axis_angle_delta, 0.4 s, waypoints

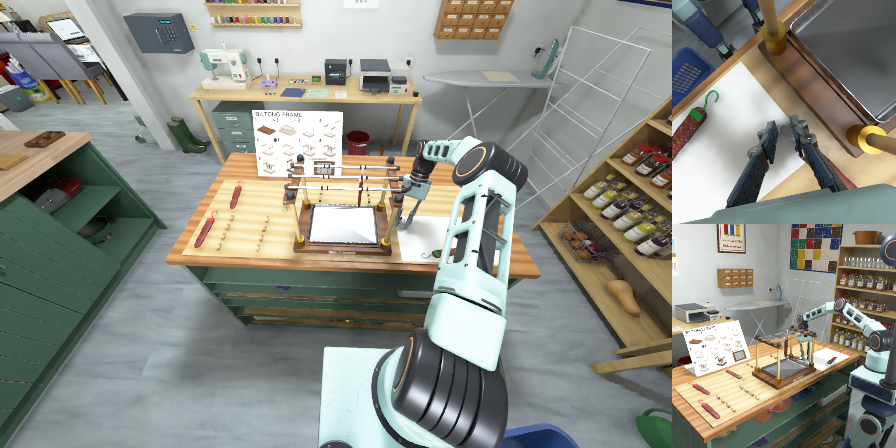R 583 -105 46, -31 15 -94, 44 90 0, 25. Base. Camera -3 138 718, 65 2 -76, 3 -100 0

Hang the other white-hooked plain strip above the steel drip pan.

position: 5.1 -2.5 11.1; rotation: -0.44 -0.90 0.00 12.8; gripper: 2.4
base: 0.0 0.0 0.0
